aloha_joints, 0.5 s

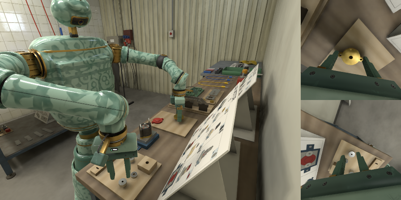R joints 104 37 -115 85 -106 84 -109, 544 -236 76, 0 0 -100, -77 -64 1, 34. L joints 81 42 -86 91 108 -100 -71, 517 231 37, 0 0 -100, 48 -88 0, 74. Torso joints 328. Base. Camera 811 -443 433, -53 76 -38, 83 56 -5
[1.412, 0.729, -1.508, 1.581, 1.888, -1.739, -1.242, 0.68, 1.822, 0.645, -2.002, 1.476, -1.852, 1.461, -1.895, 0.31, 0.328, 0.000, 0.000, 0.000]

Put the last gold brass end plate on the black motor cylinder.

[1.576, 0.601, -1.520, 1.693, 2.076, -1.901, -1.126, 0.60, 1.822, 0.645, -2.002, 1.476, -1.852, 1.461, -1.896, 0.31, 0.328, 0.000, 0.000, 0.000]
